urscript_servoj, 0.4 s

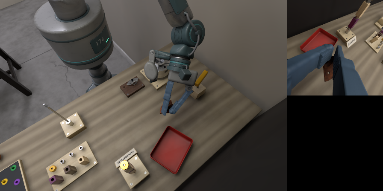R joints 7 53 90 -75 51 -52, 661 -269 151, 11 -77 -62, -98 -19 7, 6. Torso joints 249. Base. Camera 721 -476 621, -29 42 -86, 88 47 -7
servoj([0.1270, 0.9327, 1.5697, -1.3061, 0.8954, -0.9082])
rq_move(238)
set_torso([0.249])
set_base([0.000, 0.000, 0.0000])

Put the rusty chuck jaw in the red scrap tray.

servoj([0.2414, 1.0572, 1.3714, -1.4068, 0.7640, -1.0435])
rq_move(254)
